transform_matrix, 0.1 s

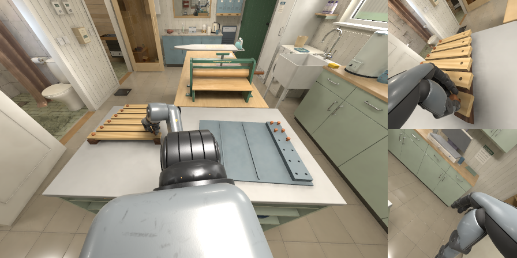R 586 -68 339, 0 0 -100, 100 0 0, 96, tips 17 -13 122, 29 106 123, 6 107 125, -18 107 121. L -94 600 78, 0 -1 -100, 66 -76 0, 12, tips 16 -32 123, 25 -60 125, 6 -62 124, -14 -43 56. Base. Head 83 45. Camera 60 81 587, 9 71 -70, 99 -12 0
right matrix: -0.001 1.000 -0.001 0.586 1.000 0.001 0.000 -0.068 0.000 -0.001 -1.000 0.339; gripper: 0.096; thumb: 0.017 -0.013 0.122; index: 0.029 0.106 0.123; middle: 0.006 0.107 0.125; ring: -0.018 0.107 0.121
left matrix: 0.756 0.655 -0.001 -0.094 0.655 -0.756 -0.005 0.600 -0.004 0.003 -1.000 0.078; gripper: 0.012; thumb: 0.016 -0.032 0.123; index: 0.025 -0.060 0.125; middle: 0.006 -0.062 0.124; ring: -0.014 -0.043 0.056
base: 0.000 0.000 0.000
head: 1.451 0.781

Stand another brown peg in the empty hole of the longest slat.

right index: 0.029 0.106 0.124
left matrix: 0.756 0.655 -0.001 -0.094 0.655 -0.755 -0.005 0.600 -0.004 0.003 -1.000 0.078; gripper: 0.017; thumb: 0.016 -0.029 0.123; index: 0.025 -0.063 0.125; middle: 0.006 -0.065 0.124; ring: -0.013 -0.043 0.056
